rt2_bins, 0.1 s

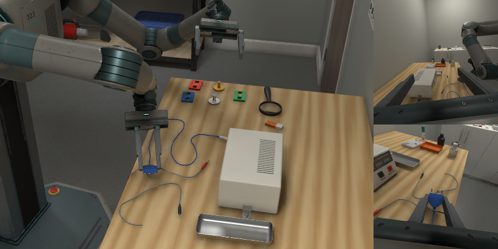R 539 -161 853, 34 -70 -63, -90 -44 -1, 41. L 639 194 1074, 29 -95 -13, -95 -30 8, 128. Camera 1013 -1263 1824, -26 78 -57, 95 32 2

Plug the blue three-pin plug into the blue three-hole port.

0 133 131 129 126 127 140 193 128 128 128 128 128 128 0
